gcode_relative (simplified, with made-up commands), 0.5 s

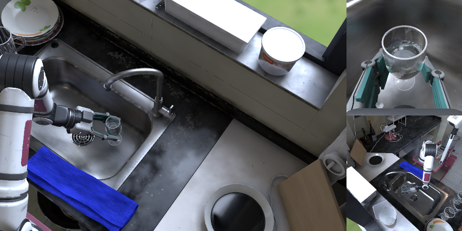R 838 70 110, 52 -67 -53, -79 -61 0, 52. Camera 361 -397 1438, 43 22 -88, 57 -82 7

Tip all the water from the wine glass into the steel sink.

G91 G1 X-12.5 Y22.5 Z37.6 A7.8 B-12.3 C-9.4 S39.7
